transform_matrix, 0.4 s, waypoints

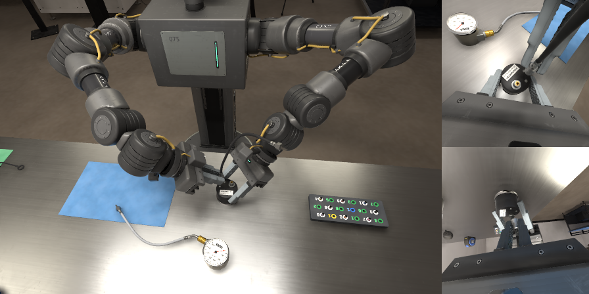R 582 143 84, -25 65 -72, -93 -36 0, 13. L 586 168 33, 40 -60 -69, -83 -56 0, 56. Camera 917 230 619, -62 -13 -77, -14 99 -6
right matrix: 0.258 -0.932 -0.253 0.582 -0.670 -0.361 0.649 0.143 -0.696 0.003 -0.718 0.084; gripper: 0.013
left matrix: 0.389 -0.829 0.402 0.586 -0.575 -0.559 -0.597 0.168 0.719 0.001 -0.695 0.033; gripper: 0.056

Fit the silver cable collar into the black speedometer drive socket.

right matrix: 0.257 -0.933 -0.253 0.582 -0.669 -0.361 0.649 0.146 -0.697 0.002 -0.717 0.084; gripper: 0.000
left matrix: 0.391 -0.828 0.401 0.586 -0.575 -0.560 -0.596 0.167 0.719 0.002 -0.695 0.033; gripper: 0.042
